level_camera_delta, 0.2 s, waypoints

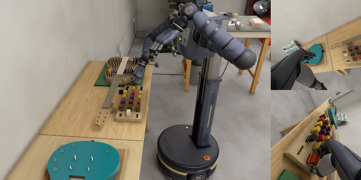R -23 821 1435, -43 90 5, -12 0 -99, 21, tips 15 22 124, 15 72 125, 6 43 74, -10 40 66, -21 40 59. L 117 414 987, 0 100 0, 97 0 23, 96, tips 15 12 123, 21 -106 124, 4 -106 125, -13 -107 122, -28 -104 102. Base. Camera 877, -2 52 85, 100 3 0

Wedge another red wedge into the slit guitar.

R500500500500500500488t500511500i500489500m500500499r500500500l500500500 L500500500 B500500500
